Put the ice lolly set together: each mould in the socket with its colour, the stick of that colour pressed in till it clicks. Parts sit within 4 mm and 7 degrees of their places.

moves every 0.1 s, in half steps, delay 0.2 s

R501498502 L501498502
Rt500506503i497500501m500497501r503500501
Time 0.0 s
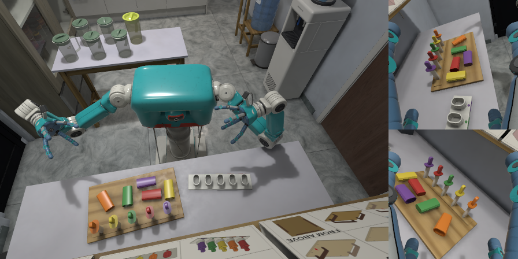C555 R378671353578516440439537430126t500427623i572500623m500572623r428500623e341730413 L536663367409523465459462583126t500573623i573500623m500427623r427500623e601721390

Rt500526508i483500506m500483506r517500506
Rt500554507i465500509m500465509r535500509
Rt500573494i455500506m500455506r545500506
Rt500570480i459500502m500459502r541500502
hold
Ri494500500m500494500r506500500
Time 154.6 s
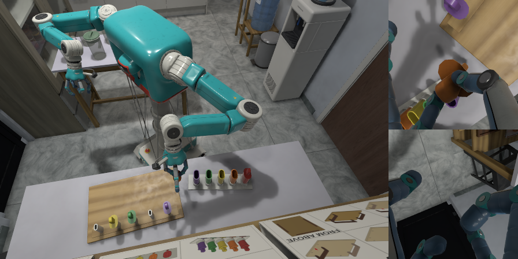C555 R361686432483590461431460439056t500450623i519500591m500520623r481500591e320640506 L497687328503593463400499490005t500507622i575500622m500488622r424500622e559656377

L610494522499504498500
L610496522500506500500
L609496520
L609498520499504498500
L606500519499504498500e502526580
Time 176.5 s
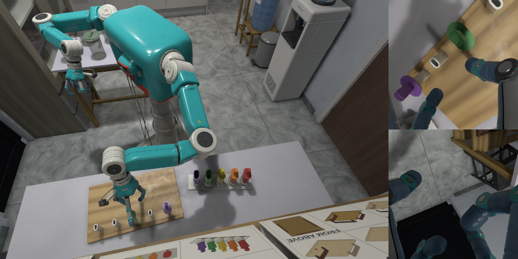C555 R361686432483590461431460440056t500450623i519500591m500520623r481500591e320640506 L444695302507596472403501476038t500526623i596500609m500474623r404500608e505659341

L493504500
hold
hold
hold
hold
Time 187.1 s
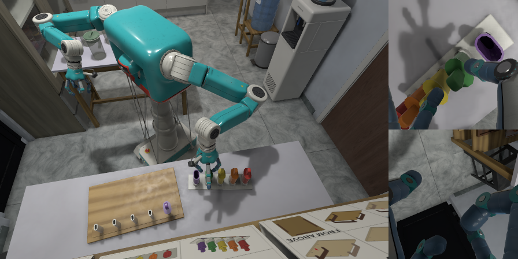C555 R361686433483590461431460440056t500450623i519500591m500520623r481500591e320640506 L515697334505596471400504496038t500525623i591500613m500474623r410500613e565661392

L414488451499488503500
L412494452499488503500r499500499
L411498450499488503500
L413500449499488503500
L418506455499488503500e433474433
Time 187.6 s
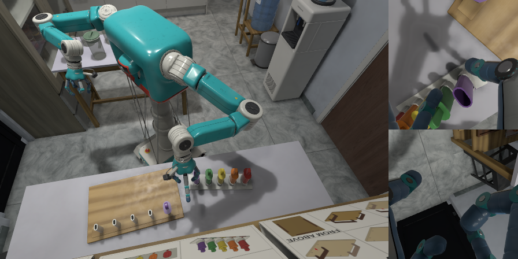C555 R361686432483590461431460440056t500450623i519500591m500520623r481500591e320640506 L492694320506596472401502485039t500526623i596500609m500474623r404500609e551652365

L427512459499490503500
L449516472499494503500
L471518487
L489512497
L498502501498500501500
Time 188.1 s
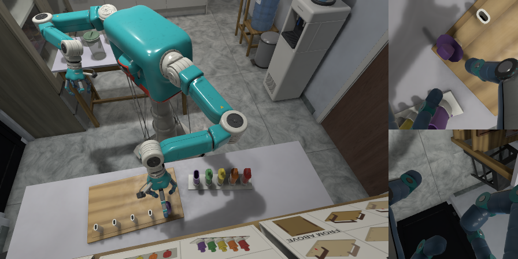C555 R361686432483590461431460440056t500450623i519500591m500520623r481500591e320640506 L474697309508596472403501476039t500526623i596500609m500474623r404500609e536651353

hold
hold
hold
hold
hold
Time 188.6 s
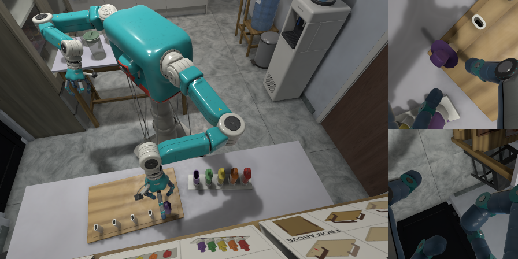C555 R361686432483590461431460440056t500450623i519500591m500520623r481500591e320640506 L474698309507596472403500475039t500526623i596500609m500474623r404500609e536651353

hold
hold
L511506491t500496500m500505500
L519516482
L522526478t500496500m500505500
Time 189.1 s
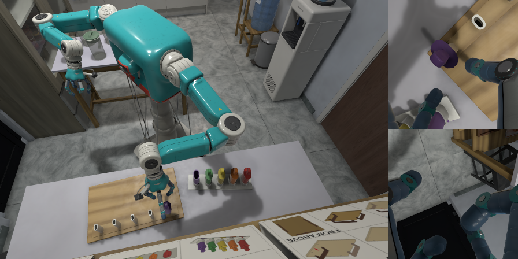C555 R361686432483590461431460440056t500450623i519500591m500520623r481500591e320640506 L474698309507596472403500476038t500526623i596500609m500474623r404500609e537651353

L517534478t500496500m500505500
L511536482t500496500m500505500
L505534488t500496500m500505500
L503526494t500496500m500505500
L502516496t500496500m500505500
